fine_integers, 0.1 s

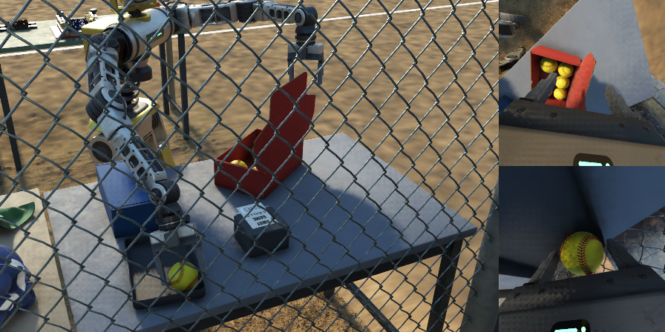R 503 -661 41, 38 -37 -85, 89 39 23, 89. L 598 127 295, 8 -10 -99, 99 -9 9, 90. Base. Camera 1006 -1621 926, -29 83 -47, 94 33 0
50323,-66141,4144,14788,21242,-1250,8909,59823,12709,29493,22325,20278,-151,8965,0,0,0

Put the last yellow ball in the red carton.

50316,-66201,4195,14780,21232,-1274,8909,59801,12718,29502,22323,20277,-156,8965,6,-2,-4
